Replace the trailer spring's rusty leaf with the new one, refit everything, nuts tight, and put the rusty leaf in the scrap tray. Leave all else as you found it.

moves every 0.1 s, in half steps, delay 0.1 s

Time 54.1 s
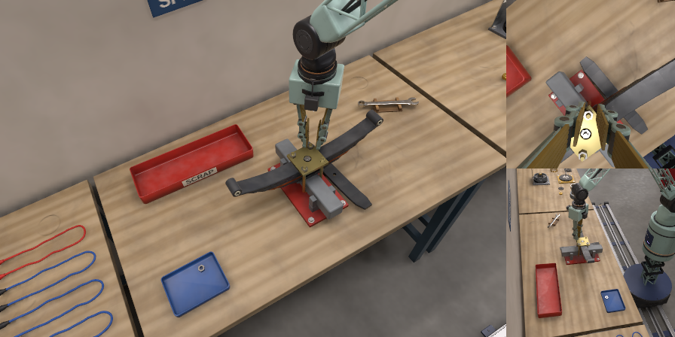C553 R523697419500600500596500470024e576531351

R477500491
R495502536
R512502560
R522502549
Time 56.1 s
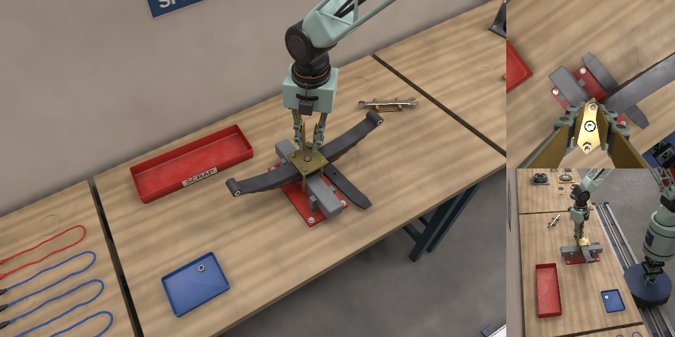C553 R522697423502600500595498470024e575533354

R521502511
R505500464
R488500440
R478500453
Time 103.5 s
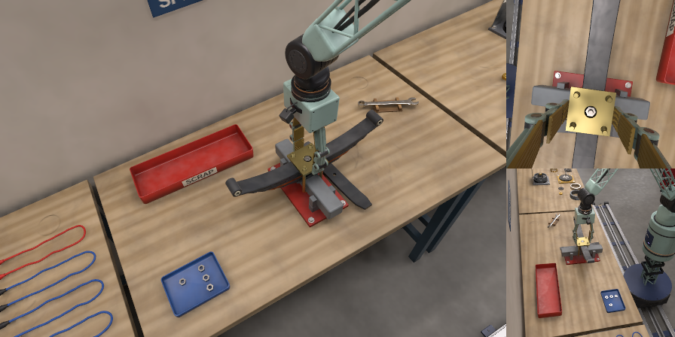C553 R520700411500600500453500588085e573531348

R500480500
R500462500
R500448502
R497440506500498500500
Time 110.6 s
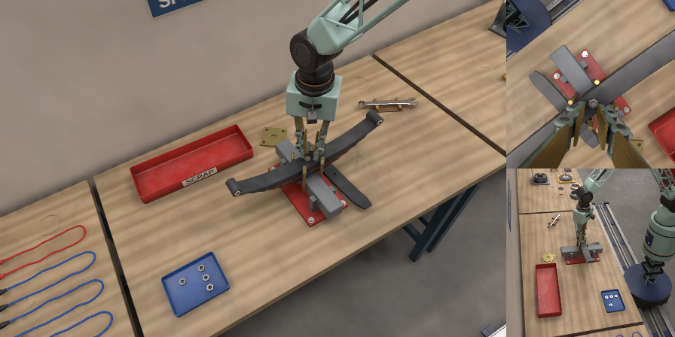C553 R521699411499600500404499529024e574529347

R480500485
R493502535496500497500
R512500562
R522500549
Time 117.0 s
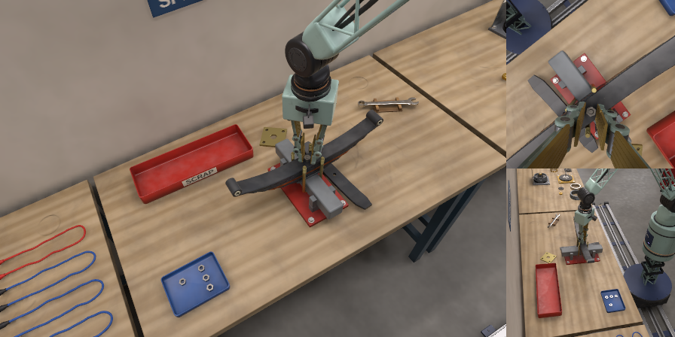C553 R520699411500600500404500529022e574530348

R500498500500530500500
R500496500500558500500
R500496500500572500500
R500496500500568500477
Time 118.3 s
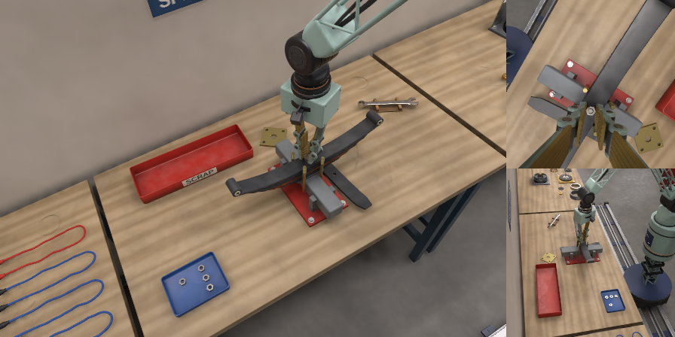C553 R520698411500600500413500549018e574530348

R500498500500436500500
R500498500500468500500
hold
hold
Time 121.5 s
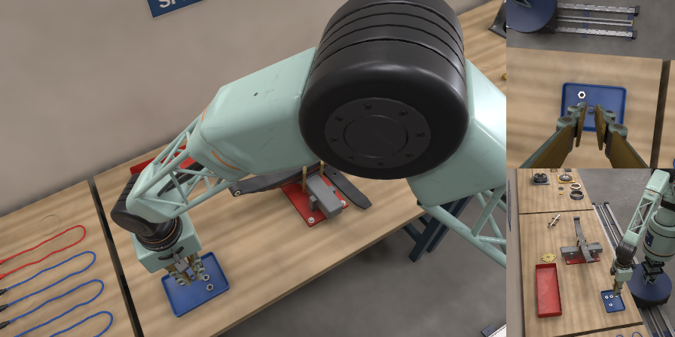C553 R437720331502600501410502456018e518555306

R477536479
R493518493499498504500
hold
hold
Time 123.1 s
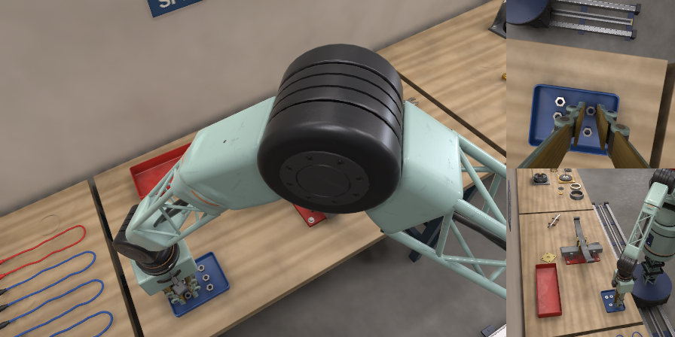C553 R433734328500600500412500453023e512564306

R500472500
R505442505500502500536
R525416524500514500500
R548412547500526500500
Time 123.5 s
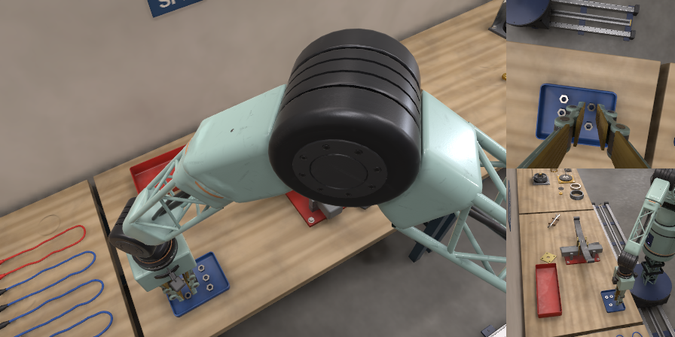C553 R435723330500600500410500457031e517557306

R566412563498534500500
R573414571498538498500
R577418575499540496500
R579416575499540496500
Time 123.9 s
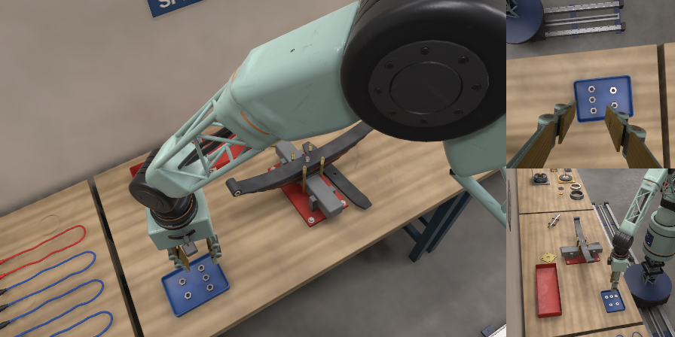C553 R450705344498600500401498483059e533541313

R579416575501540496500
R579418575501540496500
R580420578501540496500
R584426580501542494500
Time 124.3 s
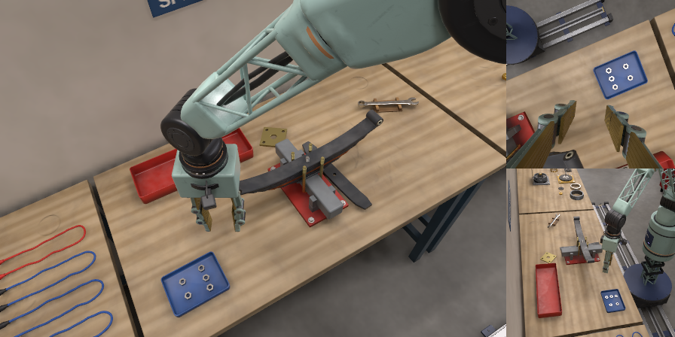C553 R467687361498600500401498513059e551529318

R589448585499546494500
R593472591501550494500
R598494596501550496500
R598508594501550496500
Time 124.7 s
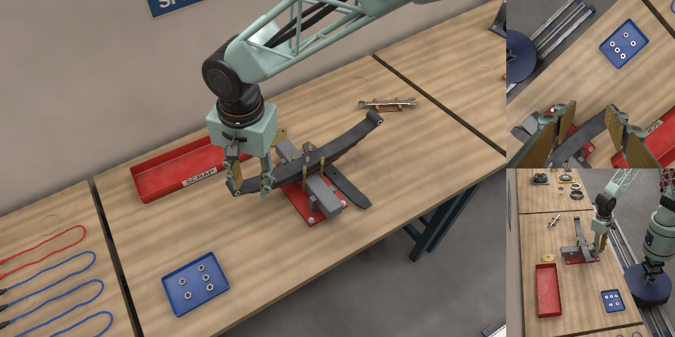C553 R487679379498600499412499547059e565523325

R598520596501550496500
R598524594501550496500
R598528592503550496500
R593528589503548496500
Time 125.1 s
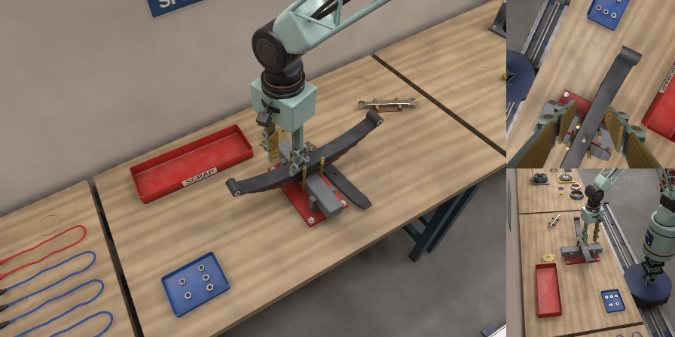C553 R508684399498600499435500576059e574524337

R575532571503540496500
R554538552503528496500
R529556526505514495500
R509568509
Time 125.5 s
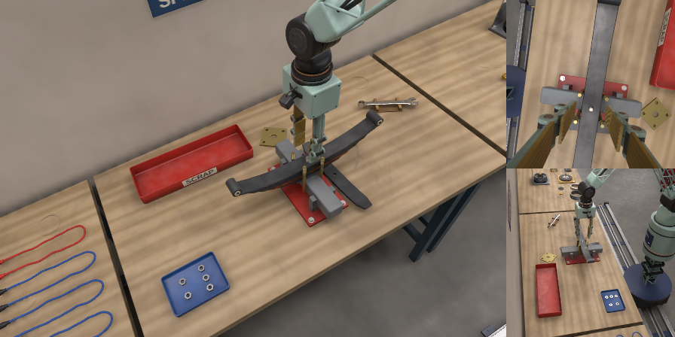C553 R520690411498600498453501588059e577526344

R500560500
R500542500502500498460
R500520498502500500460
R498508500502500500460
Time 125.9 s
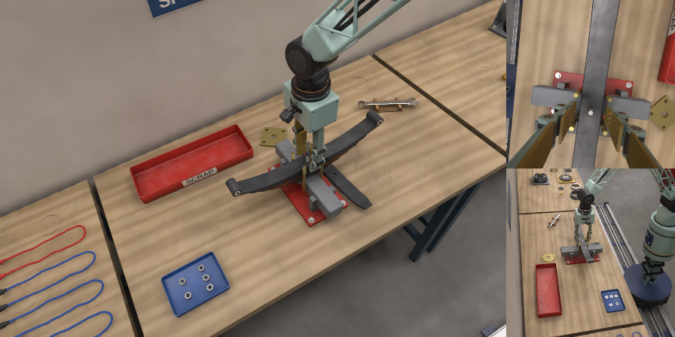C553 R520702411500600499453501588053e573532349

R500500500502500500460
R500500500500500500490
R500500500500500500490
R500500500500500500490
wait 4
R500490500
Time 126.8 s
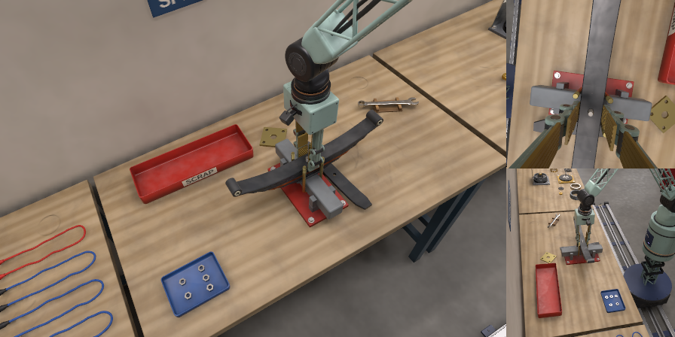C553 R520702411500600500453500588044e573532349

R500480500
R500460500
R500444500
R500434502
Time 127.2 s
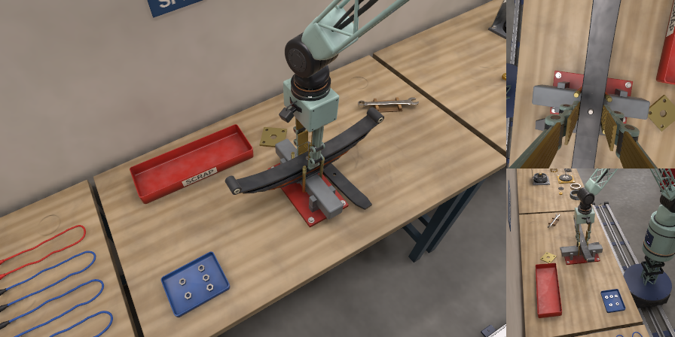C553 R520697411501600500453501588044e574529347

R501426506
R505436519500506500500
R511458536500512502500
R518484561500516502500
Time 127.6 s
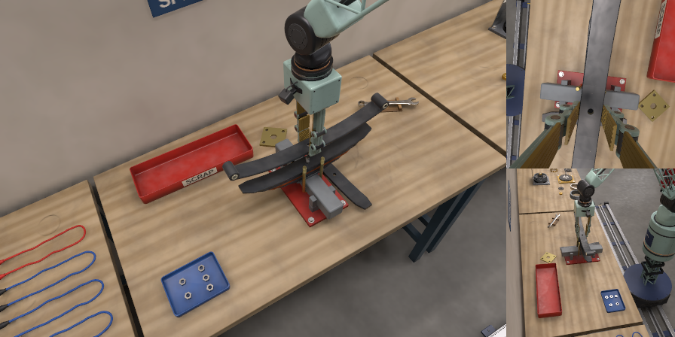C553 R521686415500600500458500591044e579526345

R526494578500520500500
R527500595502524500500
R533506601502526500500
R531510597504524503500
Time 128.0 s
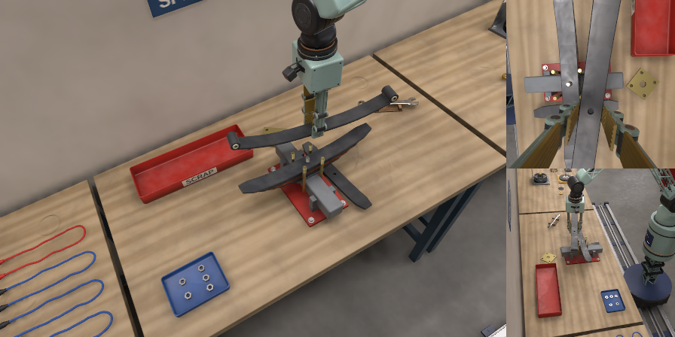C553 R527687434501600498475502597044e580533357

R527518586504522503500
R525536580504520501500
R523554580504520499500
R525570580504520499500
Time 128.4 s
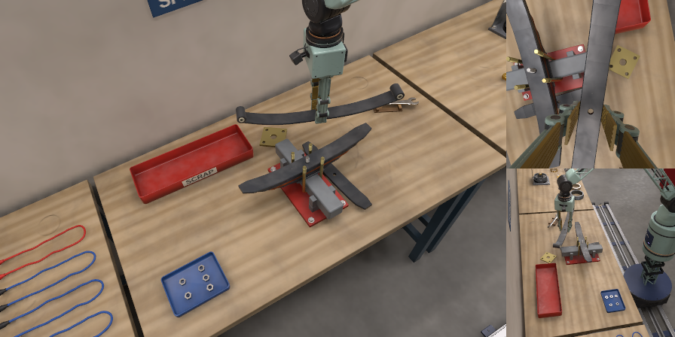C553 R533697452500600498493502600044e581543371

R525576580504520501500
R525578580504518503500
R526576578504520503500
R523570572504518501500
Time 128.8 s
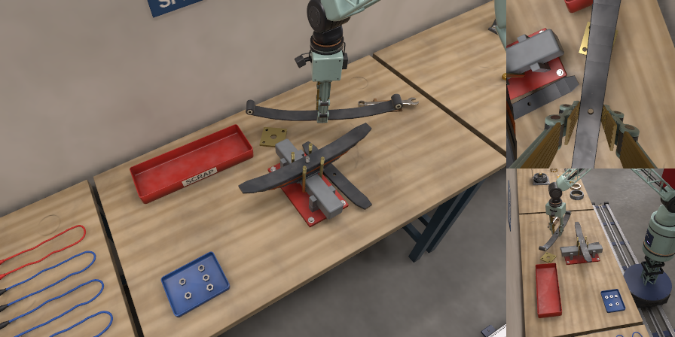C553 R538715469500600497510502599044e581560387

R519560565506516501500
R515546553506512501500
R511534536506508501500
R507524519504504501500
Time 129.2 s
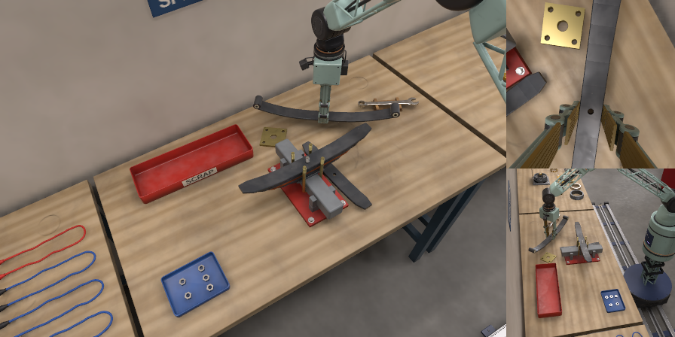C553 R542728481500600499521501598044e582572396

R501518506
R500516500
R498516498
R498508500
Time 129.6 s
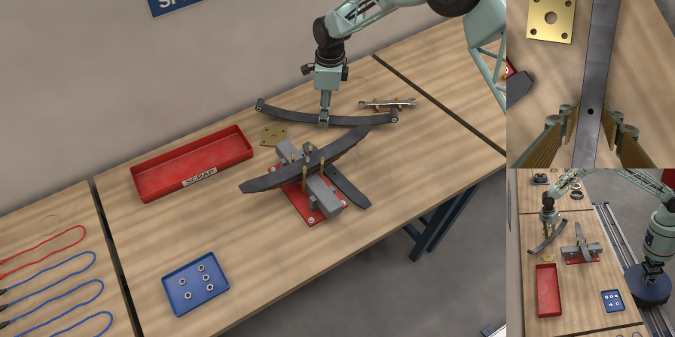C553 R542734482500600500521500598044e581575398

R498508500500500500516
hold
hold
hold
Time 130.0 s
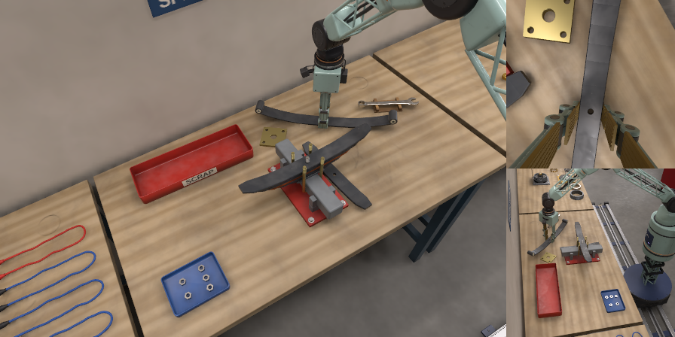C553 R542735482500600500521500598058e581576399

hold
hold
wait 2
R500474498
R499444492500498500500
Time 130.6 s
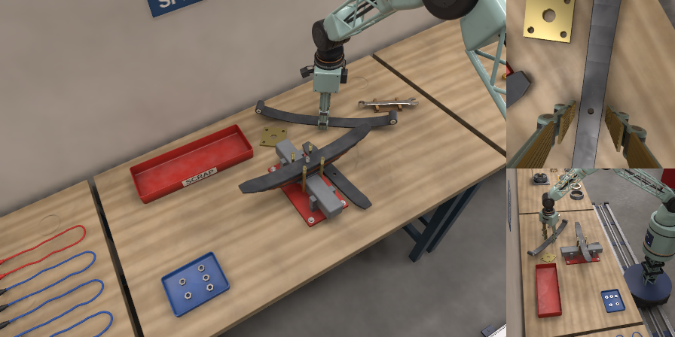C553 R542734482500600500521500598060e581575398

R489418464500490500500
R479412433498480500500
R474410412498476498500
R473408403498474498500
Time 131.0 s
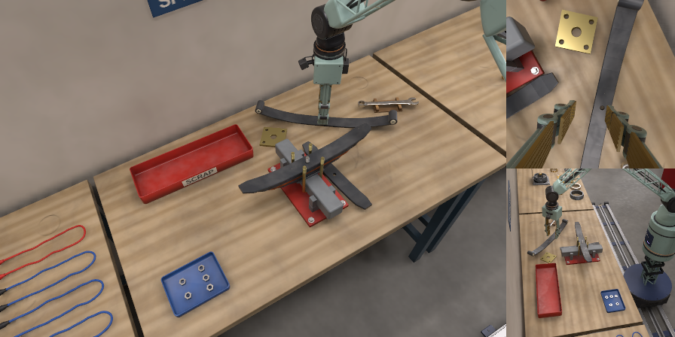C553 R538715470499600501509499600060e581558386

R469412401496472497500
R469412401496472499500
R469416399494472499500
R468422395494470497500
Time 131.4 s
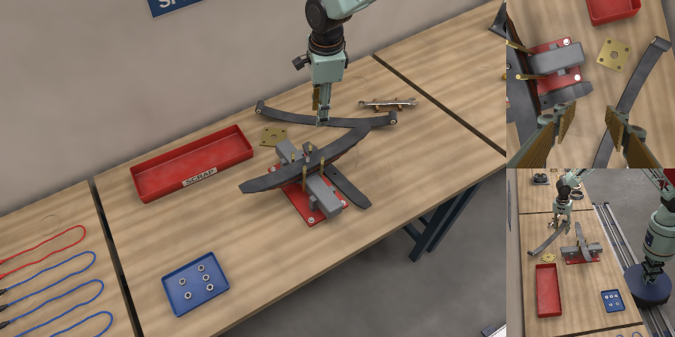C553 R532696448499600502489498599060e581540367

R465442388494468497500
R462464378494466497500
R462486376494464499500
R465500384494466499500
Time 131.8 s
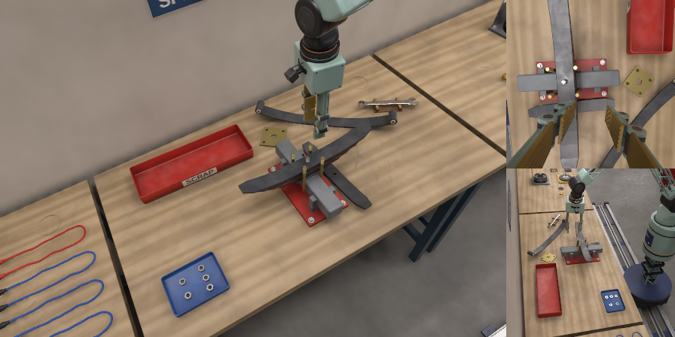C553 R524687423500600502465498593060e580528349

R475516416494476499500
R485534449494486499500
R493558479
R499570492
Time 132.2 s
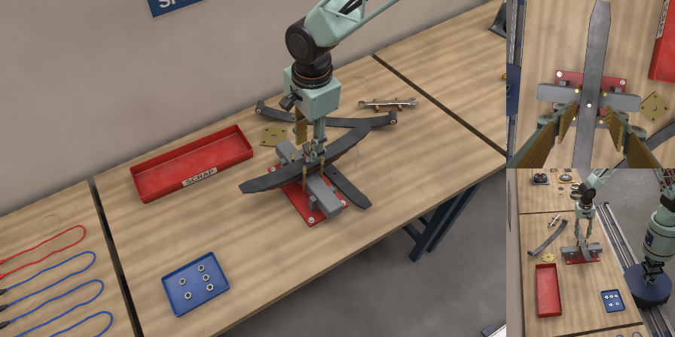C553 R520694411500600501453499588060e575528345

R500564500
R502544500498500502460
R500520498500500502460
R500506500500500500460
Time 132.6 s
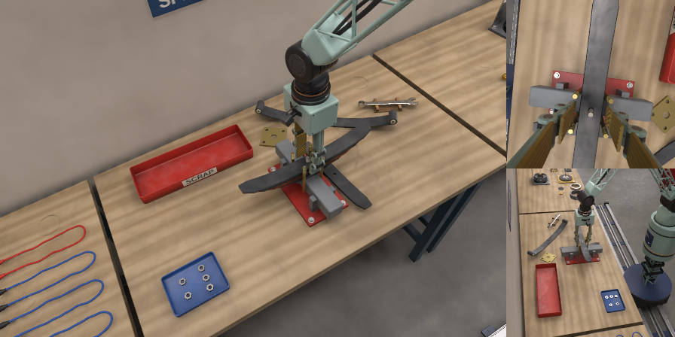C553 R520704411500600500453500588060e572533350

hold
R500500500500500500460
R500500500500500500490
R500500500502500500490
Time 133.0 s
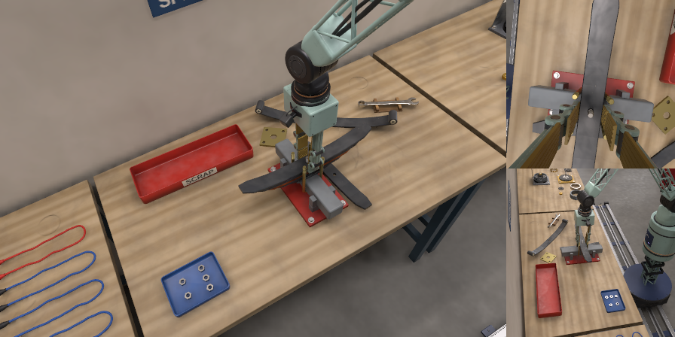C553 R520704411500600499453501588044e572533350

R500500500502500500490
hold
R500500500500500500500
hold
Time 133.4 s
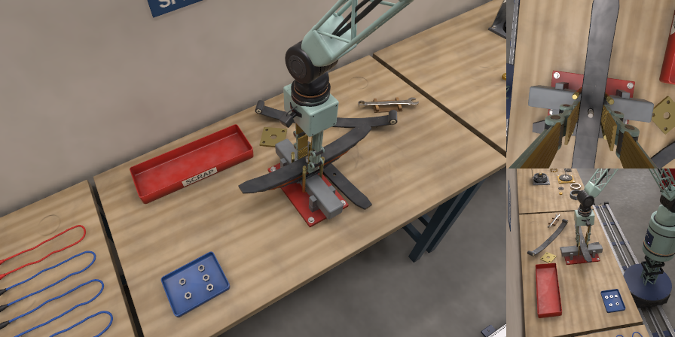C553 R520704411500600499453501588044e572533350

hold
hold
R500490500
R500480500
R500458500
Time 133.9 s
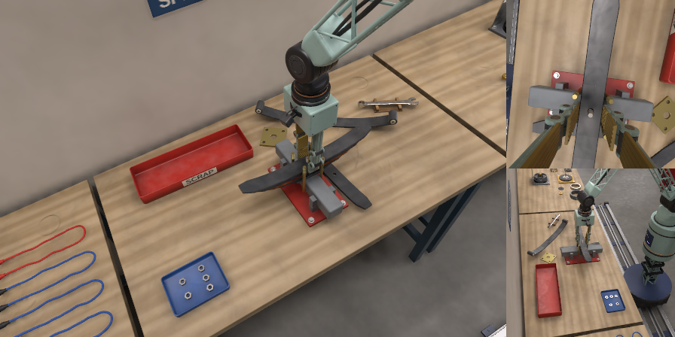C553 R520703411500600500453500588044e572532350

R500442500
R500428500
R499430496
R498440482
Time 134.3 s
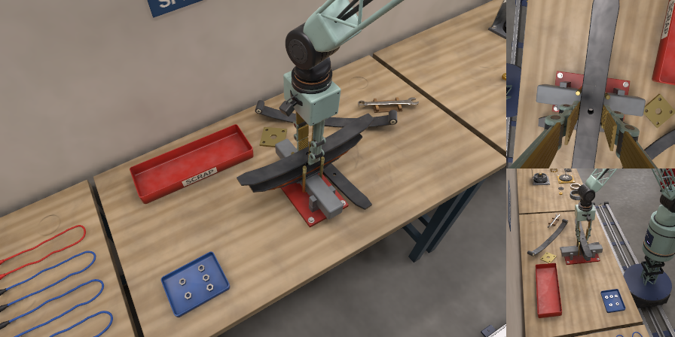C553 R520690410500600500453500588044e577526344

R497458461
R499478431
R499494407
R497510391
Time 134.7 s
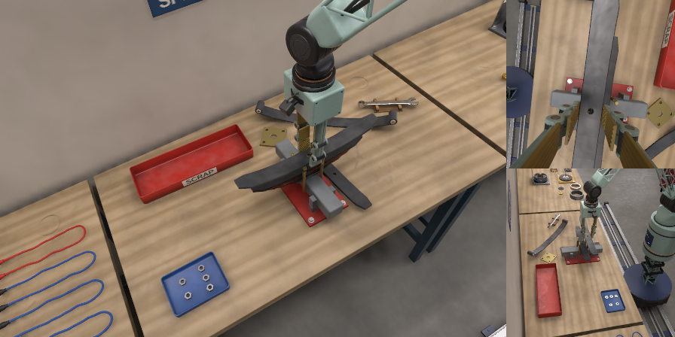C553 R520687397500600501454499589044e579520334

R498520383
R498538385
R498552393
R498562397
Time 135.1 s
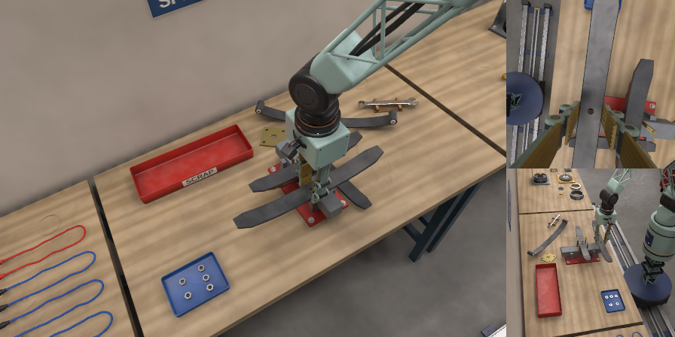C553 R519696373500600502454498589044e575518325

R499566401
R498576411
R500586427
R500590454
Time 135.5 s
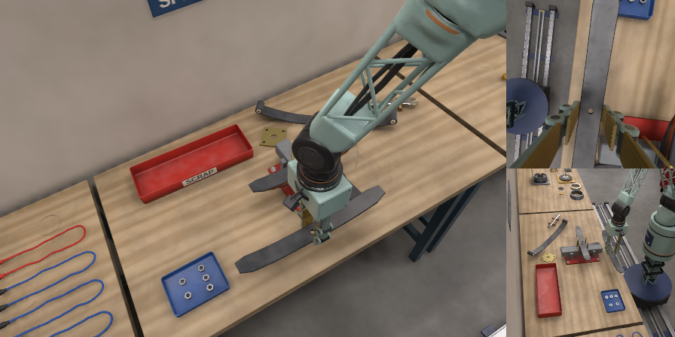C553 R518713354499600502453498588044e563523322

R501588476
R501572492
R500552500
R502534502
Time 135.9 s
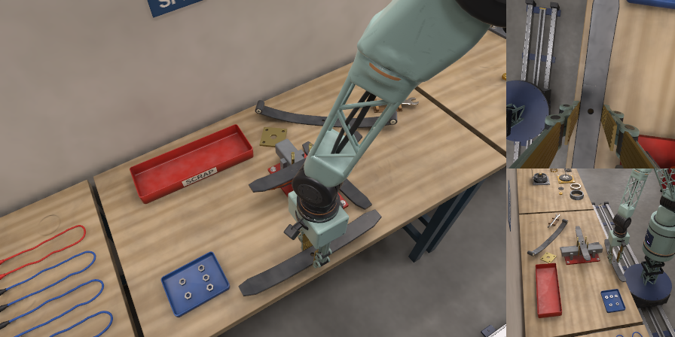C553 R518730350500600500453500588044e551534329

R502524502
R500512500
R500510500500500500515
hold
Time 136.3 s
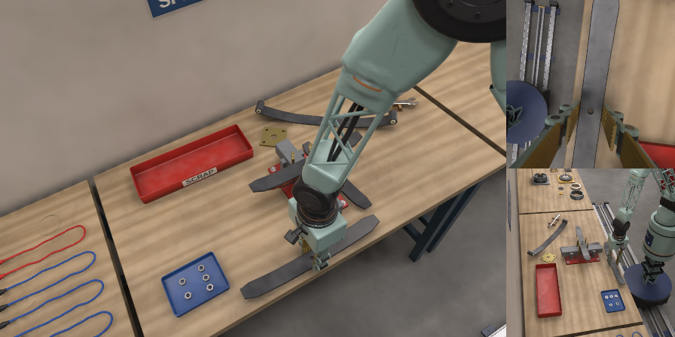C553 R518735350500600500453500588044e548538331

hold
hold
hold
hold
R500476500
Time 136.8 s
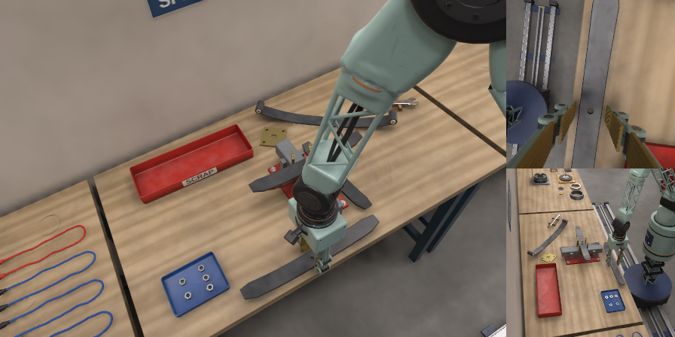C553 R518735351500600500453500588059e548538331

R501446504
R502416527
R501404553
R500400571
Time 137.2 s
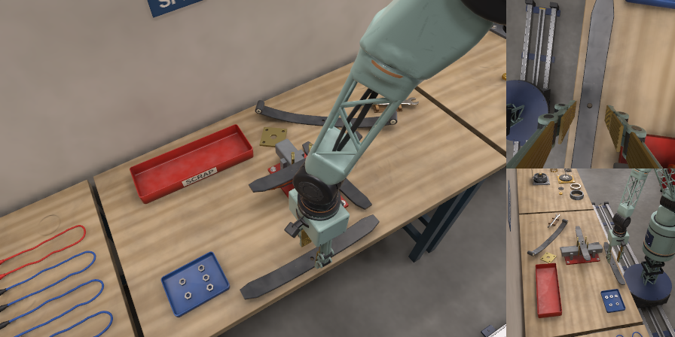C553 R518722354499600500453499588059e560527327

R502400575
R501400581
R503402583
R503414593
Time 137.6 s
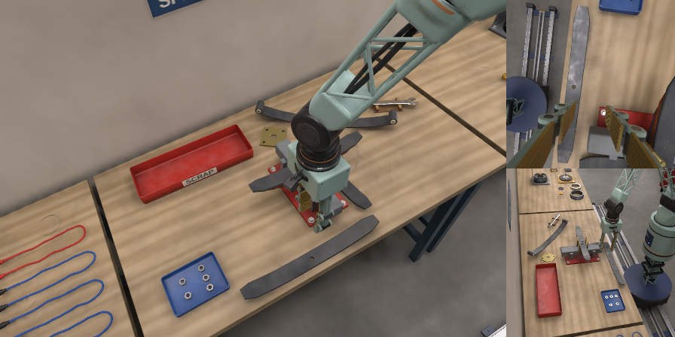C553 R519700370499600499453500588059e574519327

R502432605
R502460617
R503484624
R502502617
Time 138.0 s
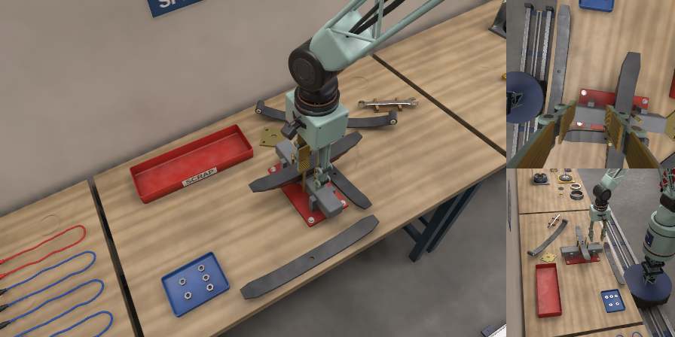C553 R520687393499600499453501588059e579521336

R503510599
R502530561
R500550528
R499566508
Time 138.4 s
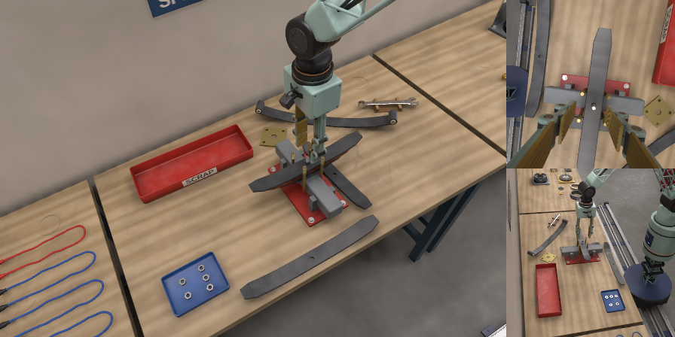C553 R520691410500600498453502588059e576528346

R502570502
R500560502
R500540500502500500460
R500520498502500500460
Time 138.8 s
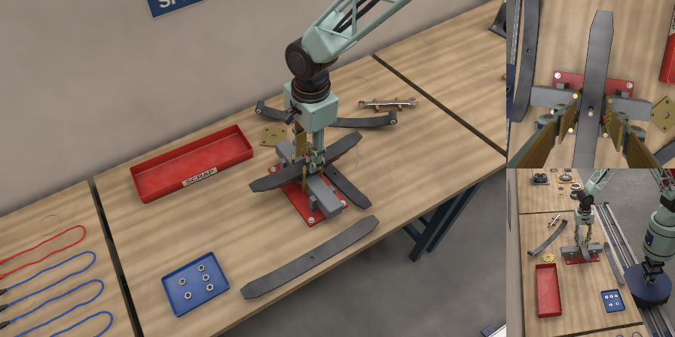C553 R520705411500600499453501588059e571533351

R502506498502500500460
hold
R500500500500500500460
R500500500500500500490
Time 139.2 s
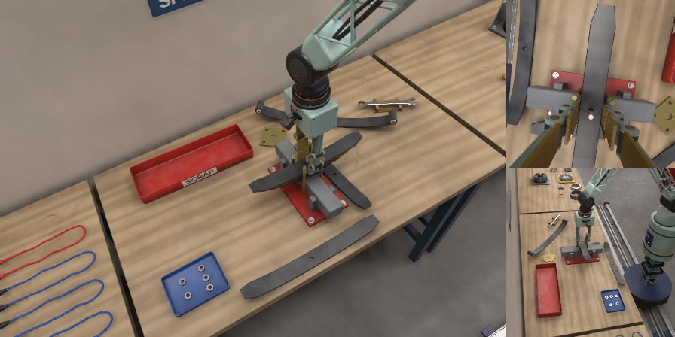C553 R520706411500600500453500588044e571534351

R500500500500500500490
R500500500500500500490
hold
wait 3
R500490500
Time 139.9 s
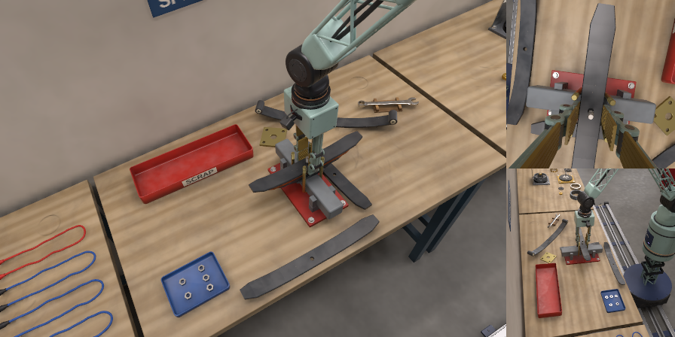C553 R520706411500600500453500588044e571534351

R500480500
R498458500
R498442500
R500436500
